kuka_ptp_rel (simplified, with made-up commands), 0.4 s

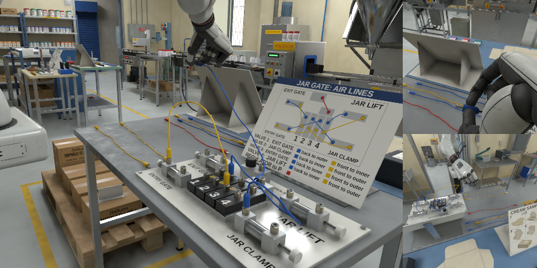R joints 20 20 102 51 50 -62, 699 -22 297, 4 57 -82, 100 -5 1, 0, tips 24 51 155, 27 78 156, 9 64 89, -14 61 79, -31 60 72. Torso joints 582. Base. Camera -2 -849 390, 63 72 -29, 76 -65 2

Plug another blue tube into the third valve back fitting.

PTP_REL {A1 -6.70, A2 -2.73, A3 0.41, A4 -0.59, A5 -2.96, A6 6.78}
GRIP(0.3)
